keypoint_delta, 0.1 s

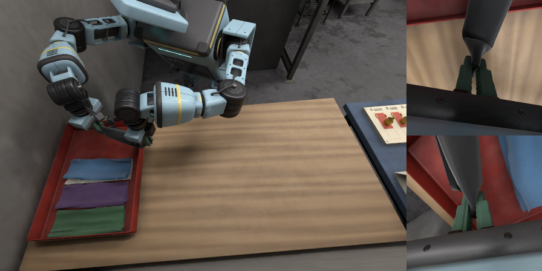R -421 618 400, 0 100 0, -28 0 -96, 8. L -227 619 344, -1 100 0, 27 0 96, 8. Base. Camera 1597, -3 86 51, 100 4 0

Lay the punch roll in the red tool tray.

R484496496498501496502501504 L486496504498501496502501504 B500500500
